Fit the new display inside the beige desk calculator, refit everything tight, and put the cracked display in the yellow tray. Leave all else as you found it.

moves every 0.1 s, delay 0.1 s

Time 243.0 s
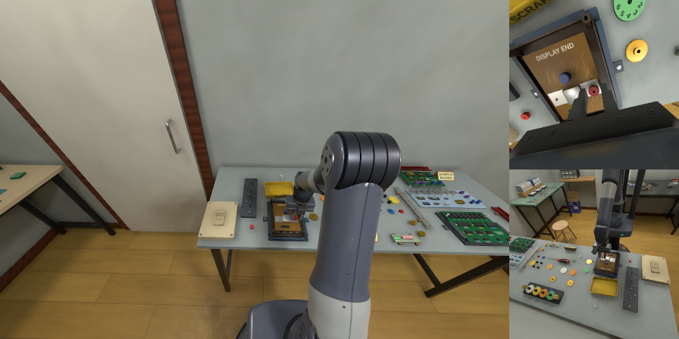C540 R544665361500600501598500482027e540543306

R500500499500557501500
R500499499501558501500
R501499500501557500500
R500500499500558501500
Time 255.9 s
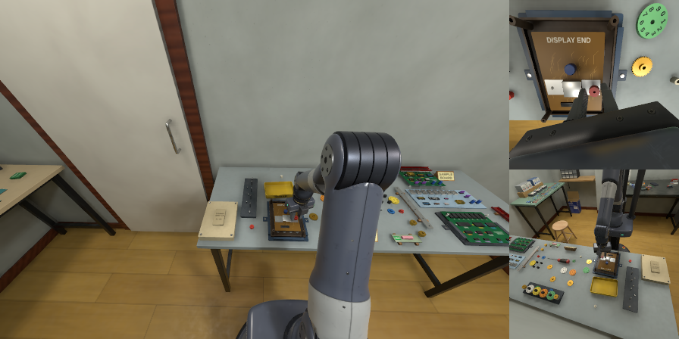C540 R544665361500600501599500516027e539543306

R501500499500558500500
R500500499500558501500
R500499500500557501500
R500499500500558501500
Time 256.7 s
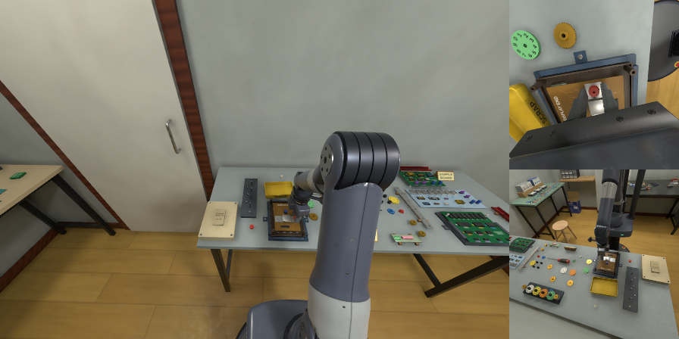C540 R544665361500600500497500400027e539543306

R500500499500558500500
R500500499501558500500
R500499500501557501500
R500499500500554501487
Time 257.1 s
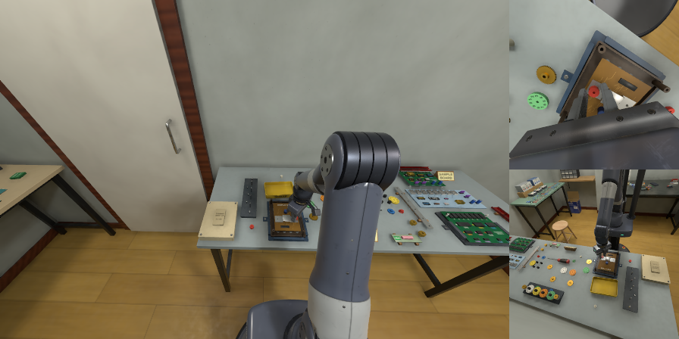C540 R544665361500600501421501438027e539543306

R500500499500534500500
R500500499500511500500
hold
R500500499500496500500
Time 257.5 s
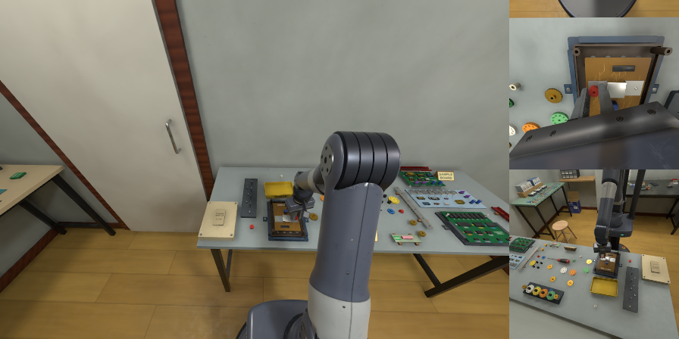C540 R544665361500600500403500475018e539543306

R500500499500476500494
R500500499500454500500
R500500499500445499500
R500500499500443499500
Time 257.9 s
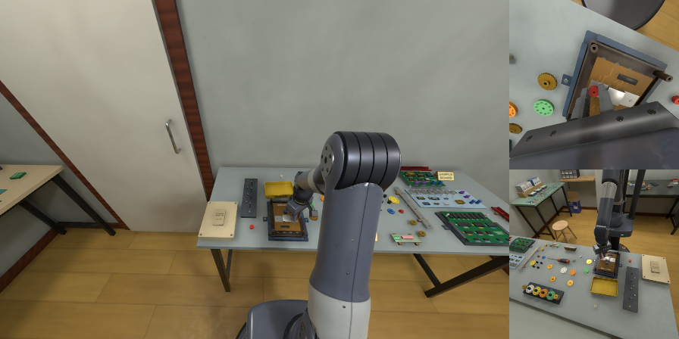C540 R544665361500600501425500434018e540543306

R500500499500442500500
R500500499499442500500
R500500499499442499500
R500500499500442499500
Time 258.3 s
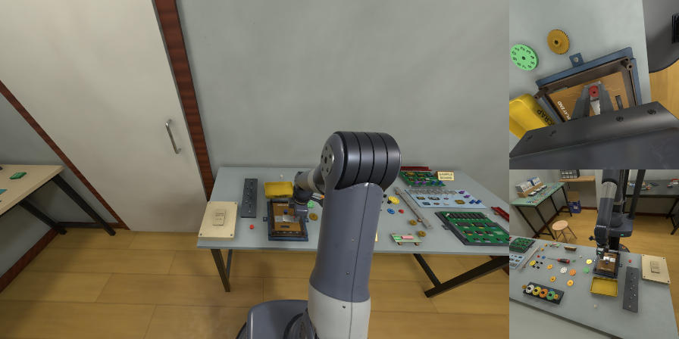C540 R544665361500600500503500400018e539543306

R500500499500443500500
R500500499500443500500
R500500499500442499500
R500500499499442499500
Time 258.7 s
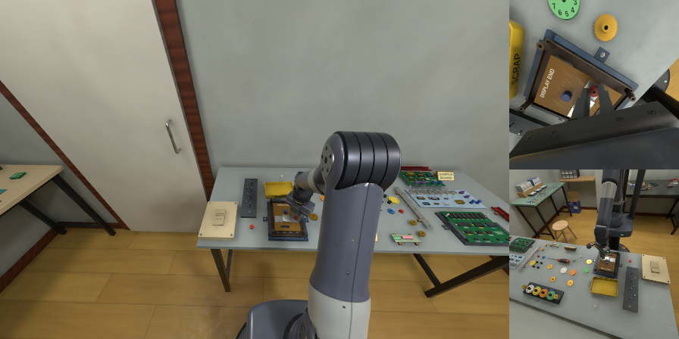C540 R544665361500600501579501438018e540543306

R500500499499442499500
R500500499500442499500
R500500499500443500500
R501500499499443500500
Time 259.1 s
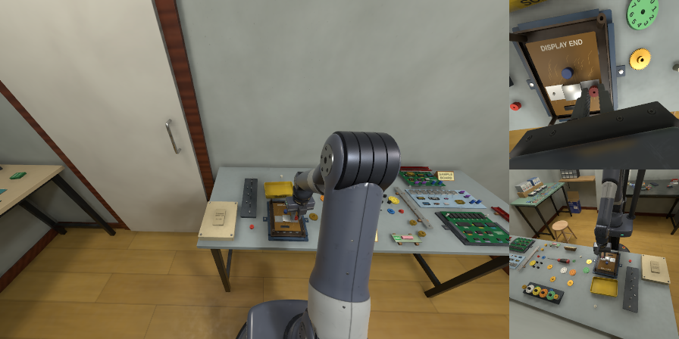C540 R544665361500600501598500522018e539543306

R501500499500443499500
R500500499500442499500
R500500499500442499500
R500500499500443499500
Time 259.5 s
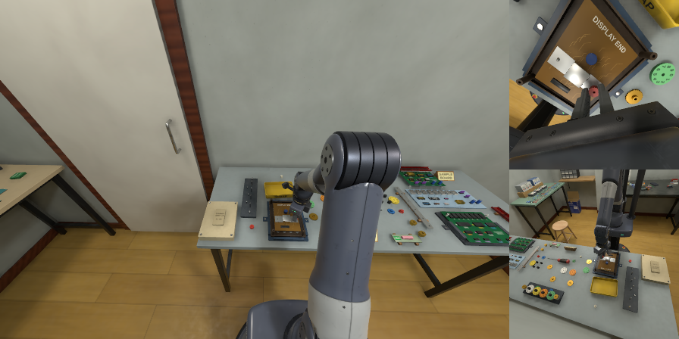C540 R544665361500600501546500589018e539543306

R501500499500443499500
R501500500499443499500
R501500500499443500500
R500500499500442500500
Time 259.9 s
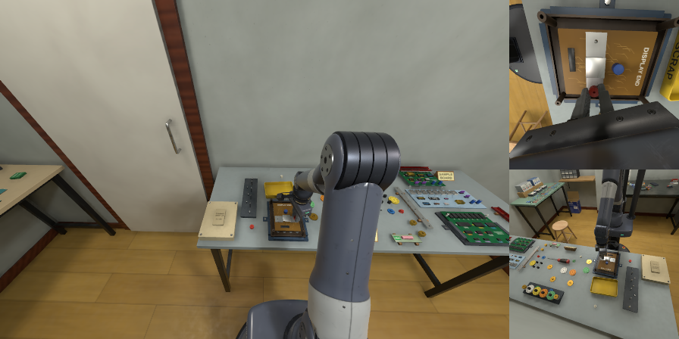C540 R544665361500600500461500592018e539543306

R500500499501443500500
R500500500500446499500
R501498500500467499500
R501496500500488500500
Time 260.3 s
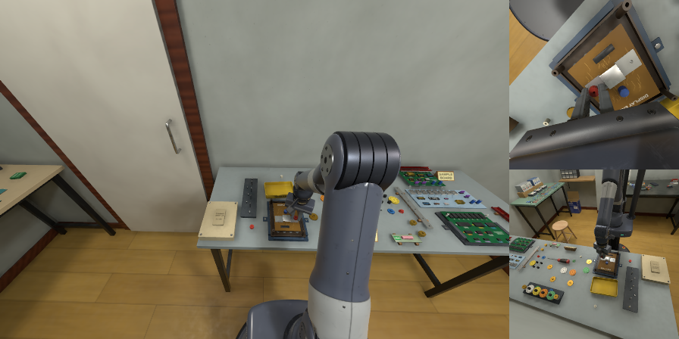C540 R544665361500600500407500536018e539543306

R501493499
R500492499
hold
R500498500
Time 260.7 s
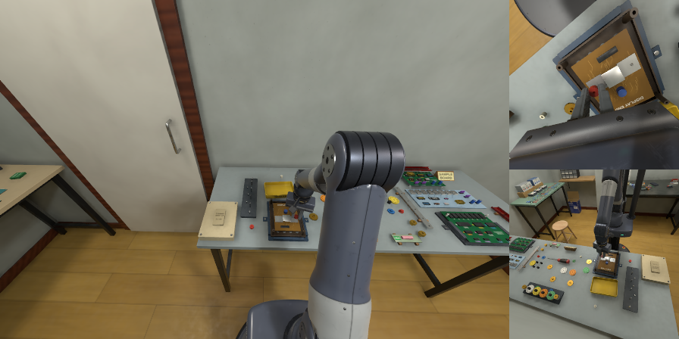C540 R544663361500600500405500532018e539542305

hold
hold
R501495499500503500500
R502490499500508500500
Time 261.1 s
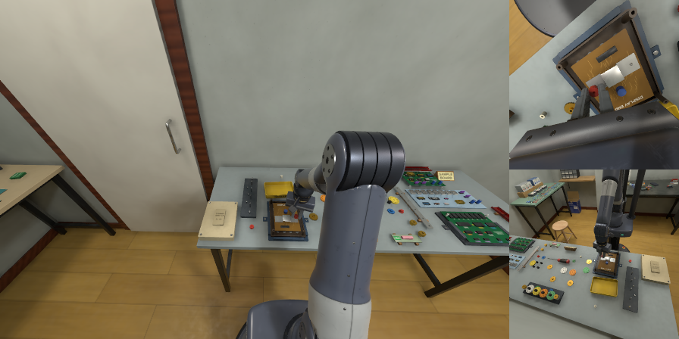C540 R544663361500600500405500533018e539542304

R508484497501521500500
R514481495500534500500
R522484493500543501500
R529491491500549501500
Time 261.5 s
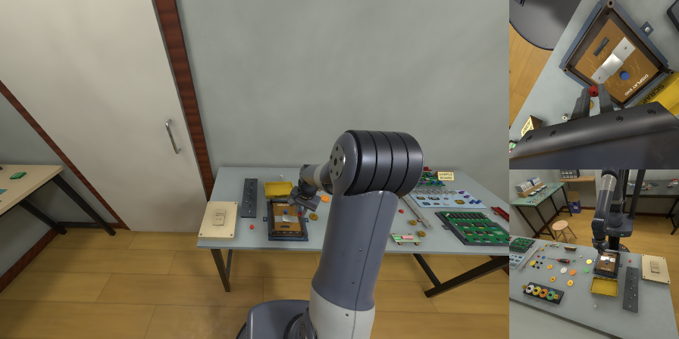C540 R548656360500600500425500566018e540539300

R532497489500551500500
R532501489500551500500
R531505490500551500500
R530509491500551500500
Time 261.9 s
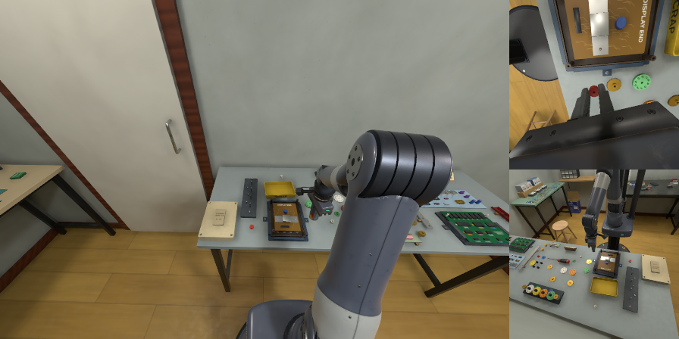C540 R562655356499600501493499600018e545538296

R525516492500552500500
R520522493500550500500
R513527495500543500500
R507528497500534500500
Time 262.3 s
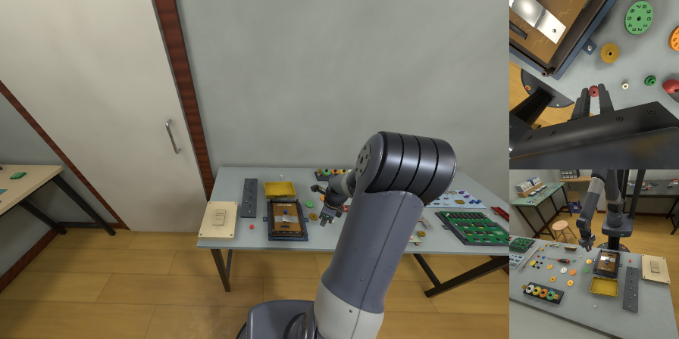C540 R572663352500600500563500577018e551541299

R503525499500521500500
R501519499500509500500
R500512499
R500505499
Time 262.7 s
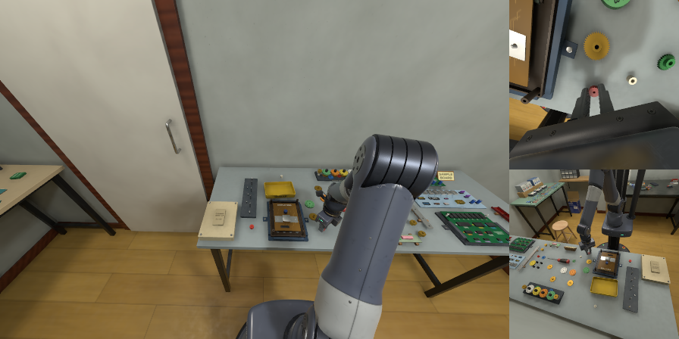C540 R573673352500600500582500558018e555546306

hold
R500500499500500500512
hold
hold
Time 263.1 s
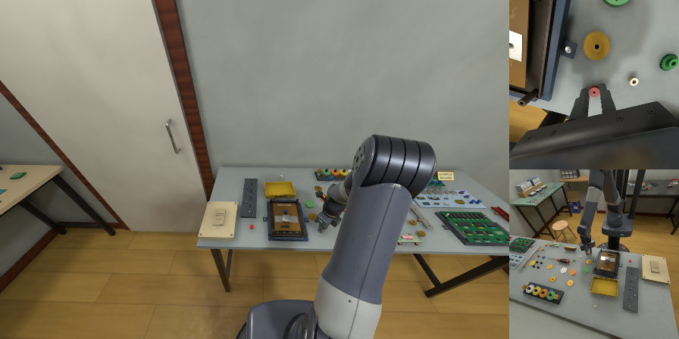C540 R573674352500600500582500558027e555546307

hold
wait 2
R500495500
R499488500500501500500
R496476501500505500500
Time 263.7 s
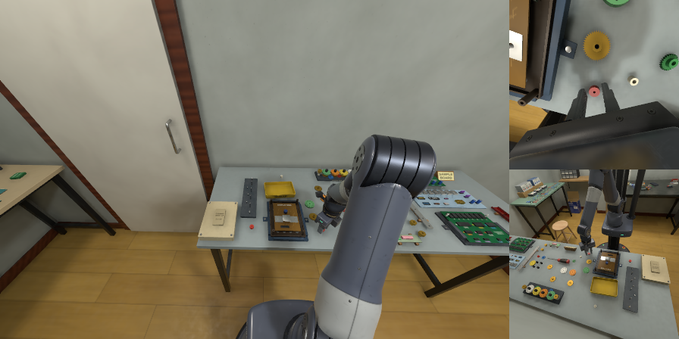C540 R573673352500600500582500558030e555546306

R491465504500509500503
R479462510501513500500
R468466515501517500500
R458477520500519501500
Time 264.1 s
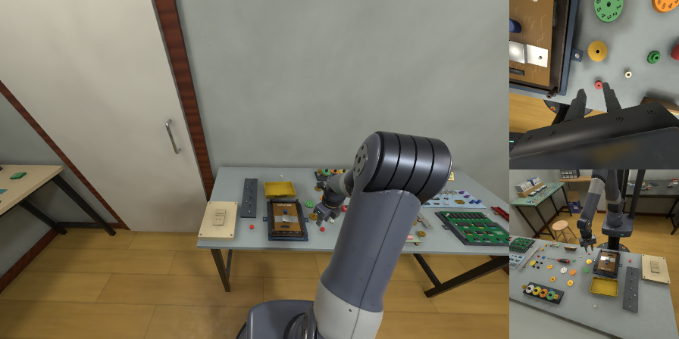C540 R568660354500600501588500547033e550540299

R452488523500519501500
R449496524500519501500
R451502522500519501500
R459510519500517501500
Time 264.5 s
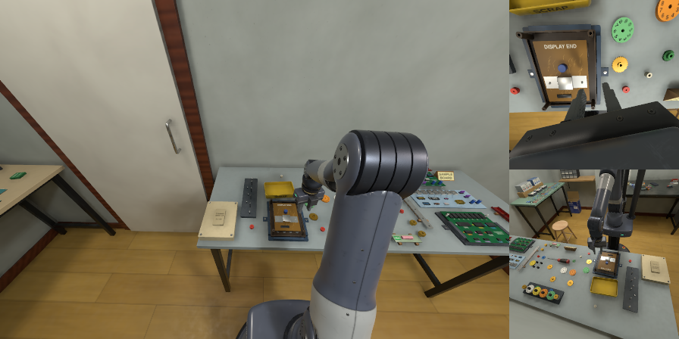C540 R548653364500600500598500520033e541540300

R470516514500514500500
R484515508500510500500
R493510503501505501500
R498505500501502501500
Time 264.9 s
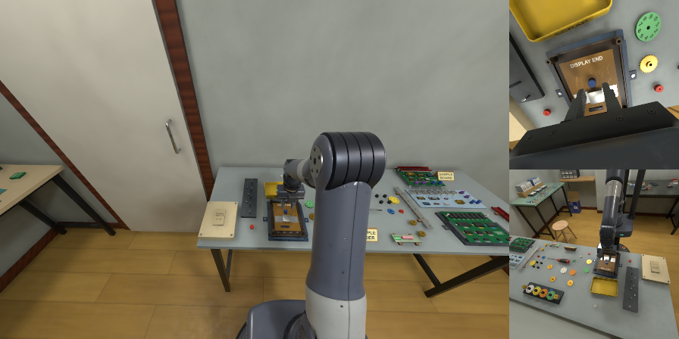C540 R535659371501600500600499498033e535544308

hold
hold
hold
R501503499
R501508499
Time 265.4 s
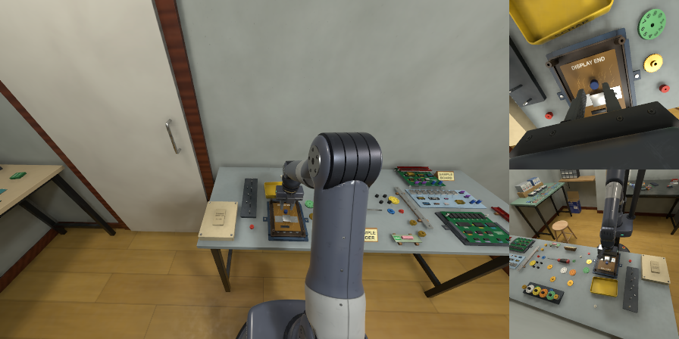C540 R534660371500600500600500496033e535545309

R501513499
R501515500
R501512499
R500507499
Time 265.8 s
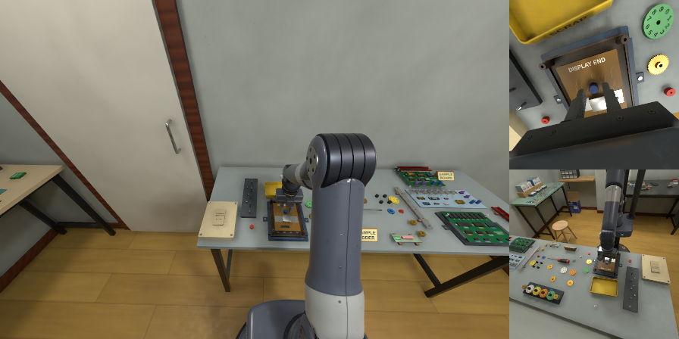C540 R534665371500600500600500496033e535547312

R500503499
hold
hold
R500499500500500500479
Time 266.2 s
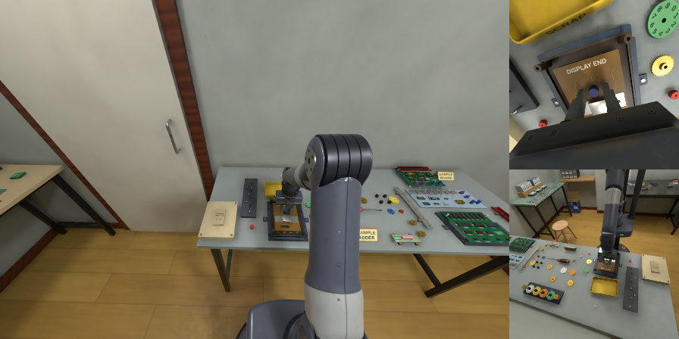C540 R534668371500600500600500496033e535548313

hold
hold
R501499499
hold
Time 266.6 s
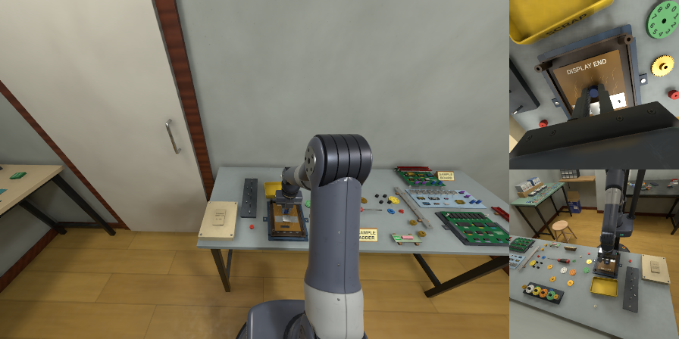C540 R534668371500600500600500496017e535548313

hold
R500499499500500500493
R500499499500500500504
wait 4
R501498499
R501497499
R500494499
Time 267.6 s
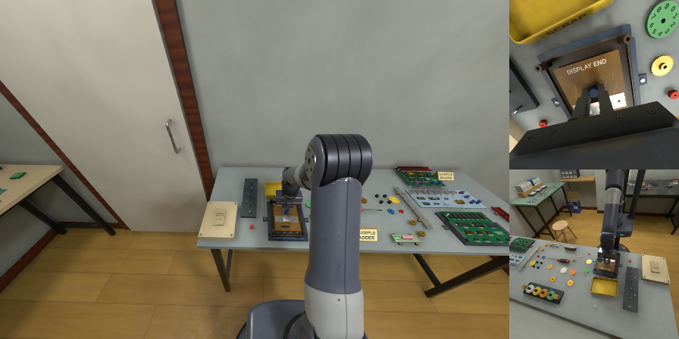C540 R534667371500600500600500496017e535548313

R500491500
R500489500
R501488499
R501490499
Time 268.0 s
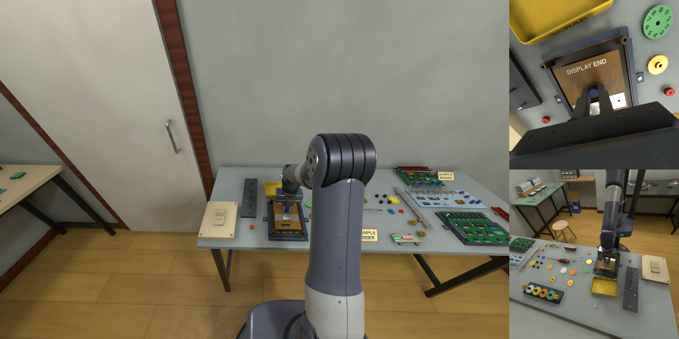C540 R534664371500600500600500496017e535546311

R500493499
R500496500
hold
hold
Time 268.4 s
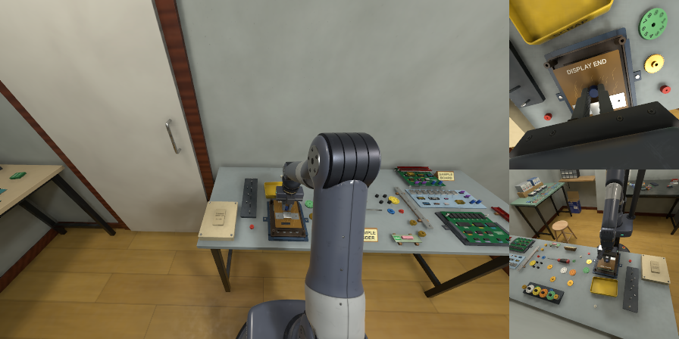C540 R534661371500600500600500496017e535545309

hold
R499495499
R495490498
R485485498
R474484498
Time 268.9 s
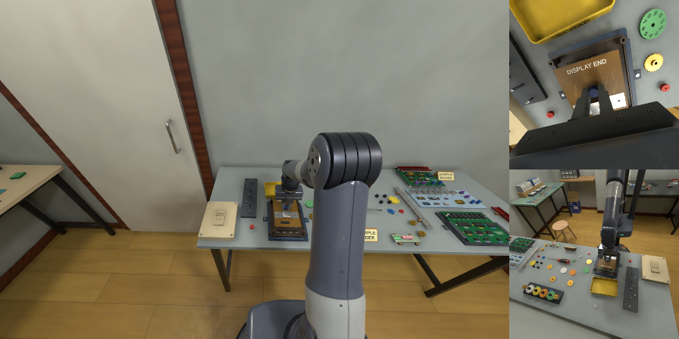C540 R532659371500600500600500496017e534544308

R463488499
R456493498
R452497498
R452499497
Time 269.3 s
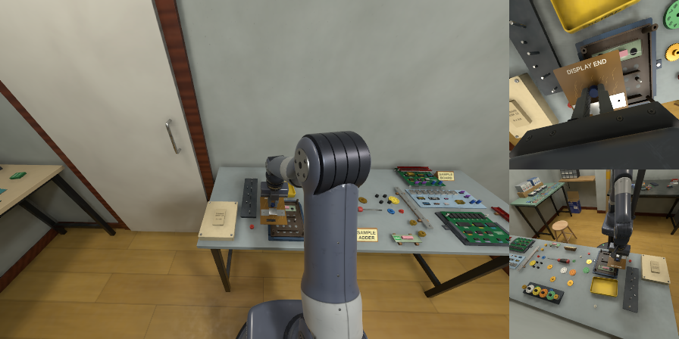C540 R515654370501600500600500496017e528543306

R452500498
R453499498
R453499497
R452499497
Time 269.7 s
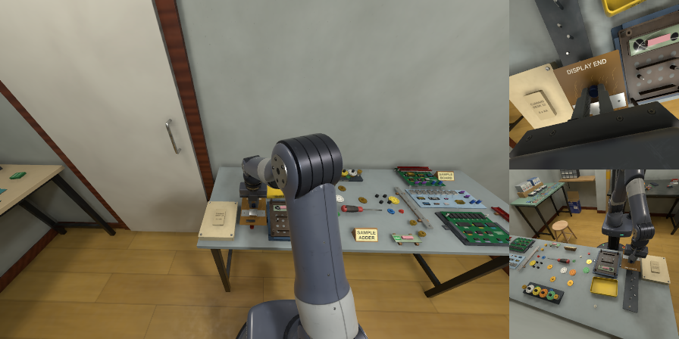C540 R494654370501600500600499496017e518545306

R453499498
R453499498
R453501498
R456505498
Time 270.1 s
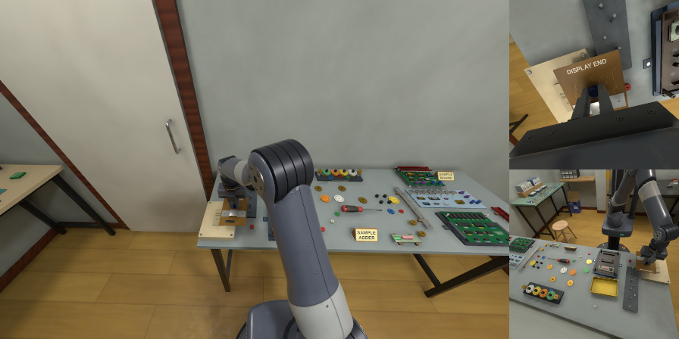C540 R472654369501600500600499496017e508549308

R464511498
R475516498
R487517499
R496515499
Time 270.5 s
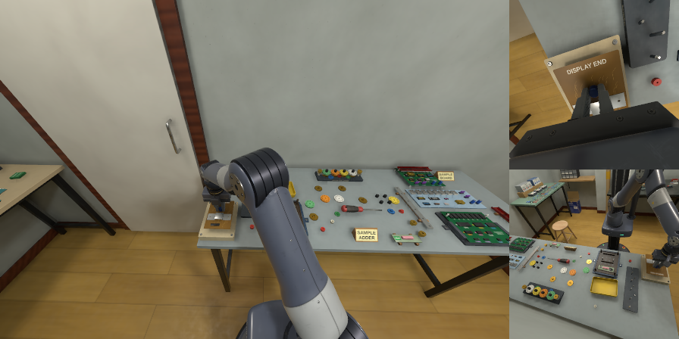C540 R458660369501600500600499496017e499555310

R500508499
R501504499
hold
R501500499501500500515
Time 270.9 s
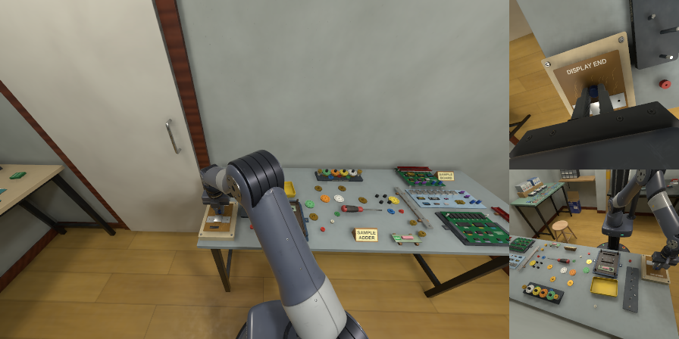C540 R457664369500600500600500496017e497558312

hold
R501500500500500500500
hold
hold
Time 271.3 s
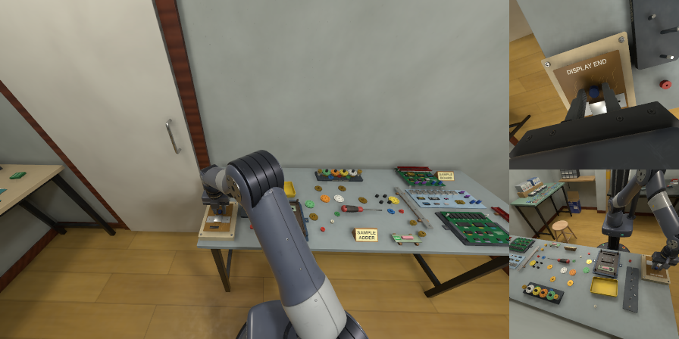C540 R457664369501600500600499496032e497558312

hold
R501499499
hold
R501498499
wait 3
R501494499
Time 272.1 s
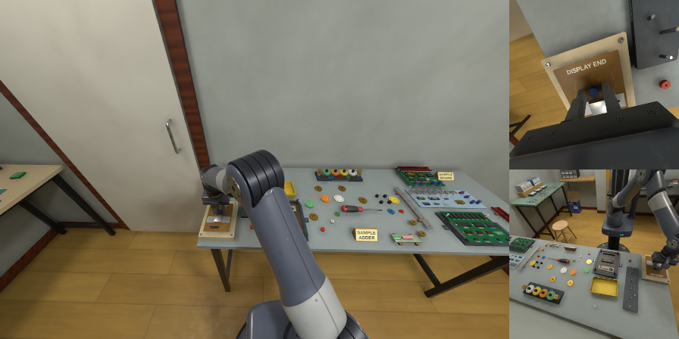C540 R458664369501600500600500496032e497558312

R503488499500500500507
R511479501
R522474503500500500508
R537478505
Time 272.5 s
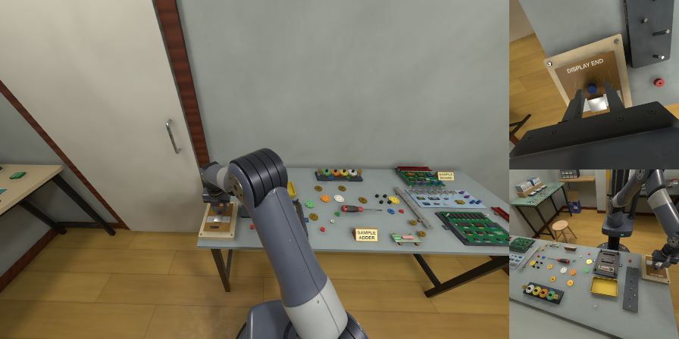C540 R459659369501600500600499496039e500555310

R550487507500500500505
R557494508
R559498508500500500505
R560499508
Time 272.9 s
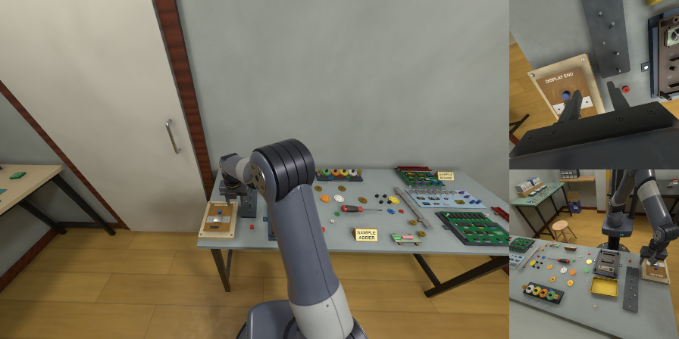C540 R479653372500600501600500496049e511548308

R561499508500500499504
R560499508
R559500508500500500500
R559502508
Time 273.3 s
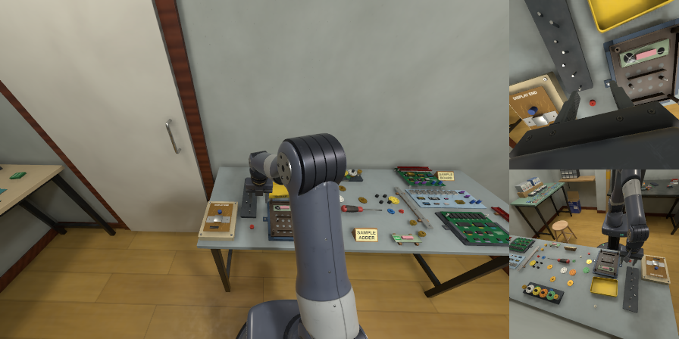C540 R506653376500600501600500496058e523546309

R556504508
R547510506
R535516505
R520515503
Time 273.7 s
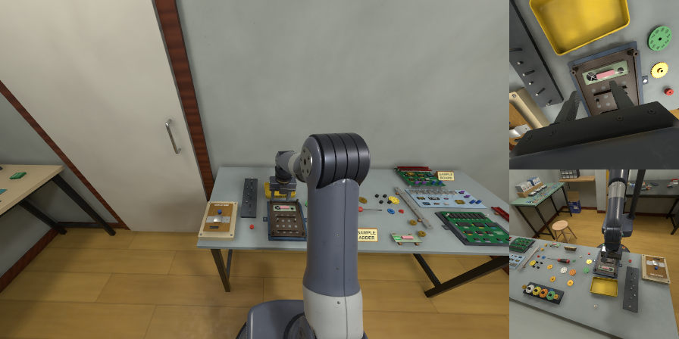C540 R529655379499600500600501497058e533547311

R509510501
R502505499
hold
hold
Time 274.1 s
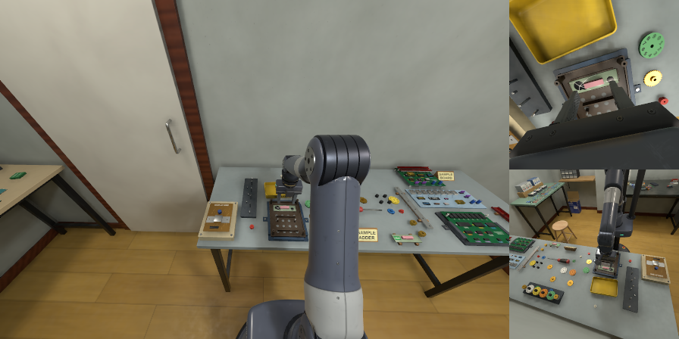C540 R535660380500600500600500496058e535549314

hold
hold
hold
R500499500
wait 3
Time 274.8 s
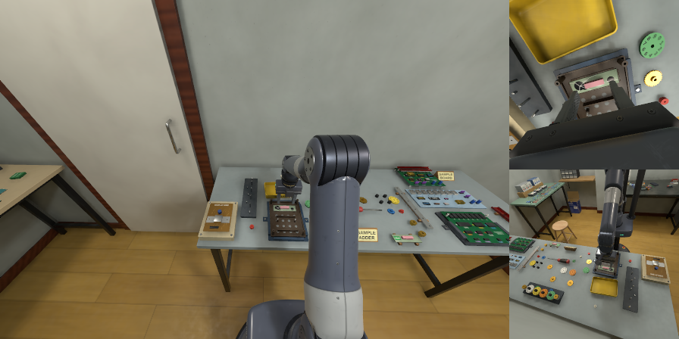C540 R535660380500600500600500496058e535549314

R500503499
R500507499
R500512498499500500500
R500516498
R500516498
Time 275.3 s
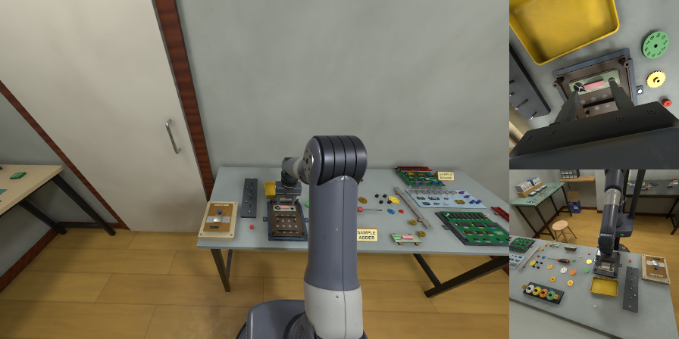C540 R534664380500600500600500496058e535550316

R500515498
R500510499
R500505499
hold
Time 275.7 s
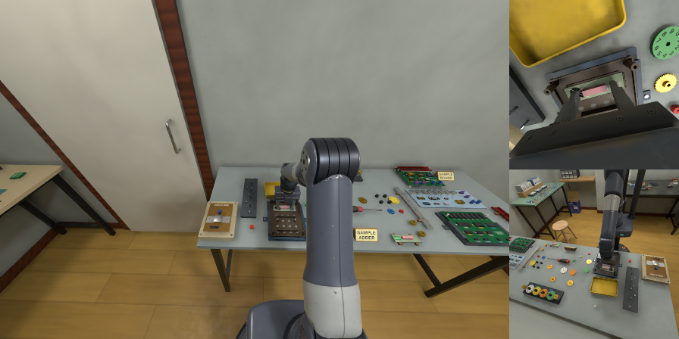C540 R534670380500600499600500496058e535553319

hold
R501499499500500500493
hold
R500499500500500500493
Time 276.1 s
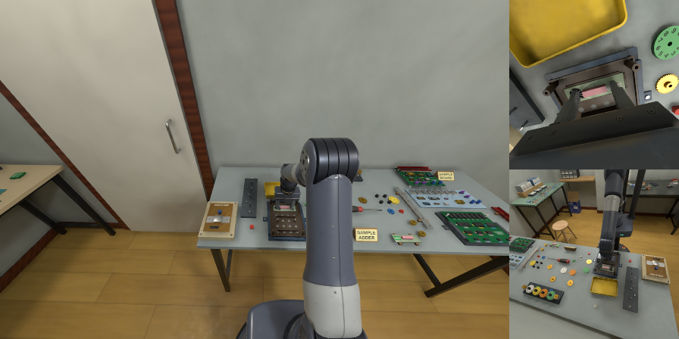C540 R534671379500600499600500496056e535553319

R500499500500500500493
R500500499500500500493
R500500499501500500493
hold
